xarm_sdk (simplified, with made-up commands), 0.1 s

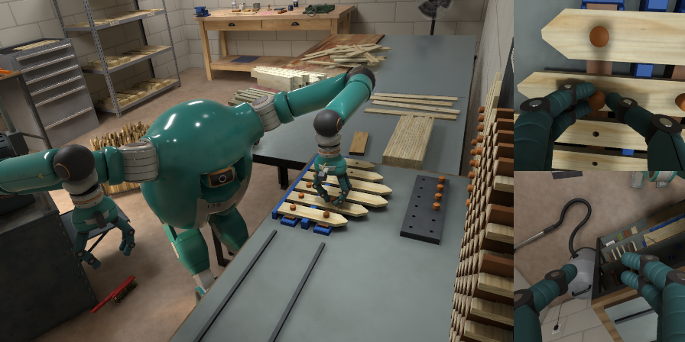R 333 -412 145, 0 0 -100, -4 100 0, 48, tips 0 -33 145, 12 32 147, -12 32 146. L 451 177 63, 6 3 -100, -91 -41 -6, 12, tips 0 15 145, 12 -13 146, -12 -15 146. Base. Camera 1058 -492 691, -71 49 -50, 61 79 -9
right.set_servo_cartesian([332.8, -411.9, 144.6, 180.0, 0.1, -177.8])
right.set_gripper_position(323)
right.move_thumb(0.0, -33.2, 145.4)
right.move_index(11.5, 31.7, 146.5)
right.move_middle(-11.5, 31.8, 146.5)
left.set_servo_cartesian([451.3, 177.4, 63.4, -176.4, 0.1, -65.9])
left.set_gripper_position(82)
left.move_thumb(0.0, 15.0, 144.8)
left.move_index(11.5, -13.4, 146.2)
left.move_middle(-11.5, -15.0, 146.2)
base.move(0.0, 0.0, 0.0)

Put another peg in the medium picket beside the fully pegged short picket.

right.set_servo_cartesian([332.5, -411.8, 144.6, 180.0, 0.1, -177.8])
right.set_gripper_position(322)
right.move_thumb(0.0, -33.0, 145.4)
right.move_index(11.5, 31.0, 146.5)
right.move_middle(-11.5, 31.7, 146.5)
left.set_servo_cartesian([451.1, 177.5, 63.3, -176.4, 0.1, -65.9])
left.set_gripper_position(143)
left.move_thumb(0.0, 20.0, 144.8)
left.move_index(11.5, -20.4, 146.2)
left.move_middle(-11.5, -20.0, 146.1)
base.move(0.1, 0.0, 0.0)
